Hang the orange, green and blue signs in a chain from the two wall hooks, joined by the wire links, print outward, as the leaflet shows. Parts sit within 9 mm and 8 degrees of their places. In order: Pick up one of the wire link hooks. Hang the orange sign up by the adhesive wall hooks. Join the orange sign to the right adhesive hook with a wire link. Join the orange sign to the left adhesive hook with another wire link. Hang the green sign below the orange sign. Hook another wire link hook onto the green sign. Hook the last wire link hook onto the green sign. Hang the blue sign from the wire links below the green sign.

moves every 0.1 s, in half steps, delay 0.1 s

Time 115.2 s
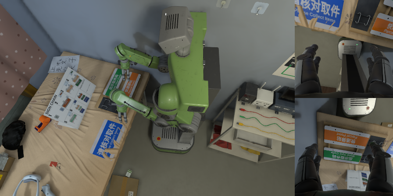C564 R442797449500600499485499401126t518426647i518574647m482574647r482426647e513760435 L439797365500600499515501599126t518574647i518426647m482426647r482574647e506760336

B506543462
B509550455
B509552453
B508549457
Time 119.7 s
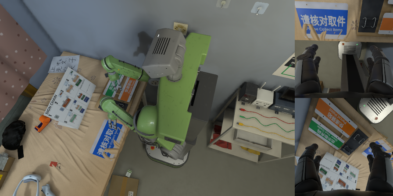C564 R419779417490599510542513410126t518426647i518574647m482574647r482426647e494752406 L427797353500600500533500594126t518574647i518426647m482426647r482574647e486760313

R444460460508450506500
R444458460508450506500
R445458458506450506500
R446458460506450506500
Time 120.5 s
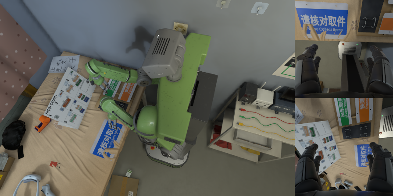C564 R395763401477597510588525460126t518426647i518574647m482574647r482426647e476741401 L427797353500600500533500594126t518574647i518426647m482426647r482574647e487760313

R480484486501482504500
R494492494501492502500
R500496500501496502500
R503498501
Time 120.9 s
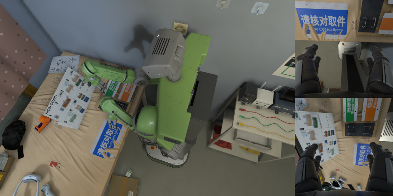C564 R392761399475596509591526469126t518426647i518574647m482574647r482426647e474739400 L427797353500600500533500594126t518574647i518426647m482426647r482574647e487760313

hold
hold
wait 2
R504498501
hold
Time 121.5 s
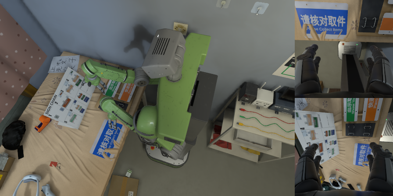C564 R392761399475596509591527469126t518426647i518574647m482574647r482426647e474740400 L426797353500600500533500594126t518574647i518426647m482426647r482574647e487760313

hold
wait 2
L497498497499498503500
L486496490496494508500
L475494483494490513500
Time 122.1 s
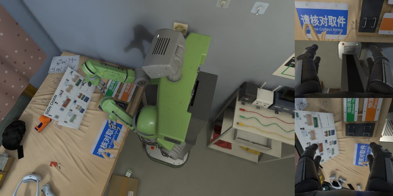C564 R392761399475596509591527469126t518426647i518574647m482574647r482426647e474740400 L426797353499600499532501595126t518574647i518426647m482426647r482574647e486760313

L466492476489488517500
L455488467486484522500e495498504
L443482463485480529500e495498504
L434472455485476535500e497500503
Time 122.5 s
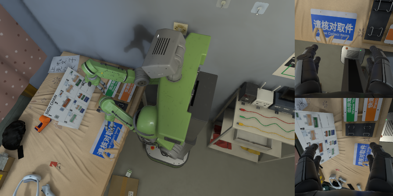C564 R392761399475596509591527469126t518426647i518574647m482574647r482426647e474740400 L417795347486599491521512597126t518574647i518426647m482426647r482574647e485761313

L425462450483472542500e495504504
L419450444483470548500e493506505
Re498498501 L413436439483468555500e491510505
L411418438484468563500
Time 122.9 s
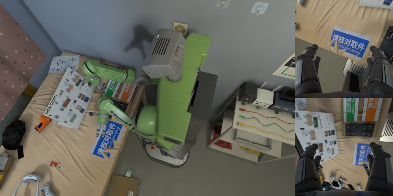C564 R392761399475596509591527469126t518426647i518574647m482574647r482426647e474740400 L399786335462589474495526597126t518574647i518426647m482426647r482574647e483762314

L410400436486468569500e491508505
Re500496500 L415384439488470574500e489504506
L423366442490472580500
L433350447489476584500e489508506
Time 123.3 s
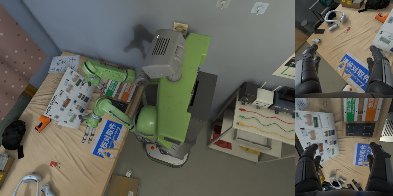C564 R392761399475596509591527469126t518426647i518574647m482574647r482426647e475739400 L380764322433559455461523589126t518574647i518426647m482426647r482574647e480763316

Re500496500 L444334456491482590500e487506507
L460324471492490592500
L476318485492500592500e483512506
Re498498501 L490314501489508591500e485504505
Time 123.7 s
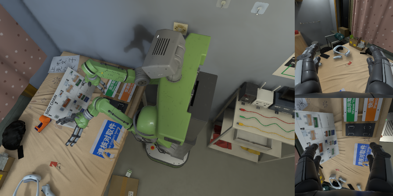C564 R392761399475596509591527469126t518426647i518574647m482574647r482426647e475739400 L368728313417508444444496583126t518574647i518426647m482426647r482574647e477764317

L507320521489518589500
L522326539485526586500e481510507
L532338556481534579500
L537358574477542567500e480506505
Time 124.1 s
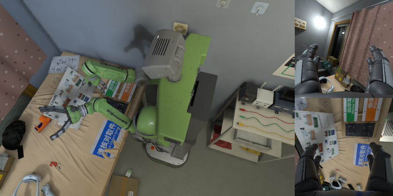C564 R392761399475596509591527469126t518426647i518574647m482574647r482426647e475739400 L370686320424449460470474592126t518574647i518426647m482426647r482574647e473766319

L541378587472546559500
L541404598468550547500e478504503
L536428604465550533500e480502503
L529454606462550520500
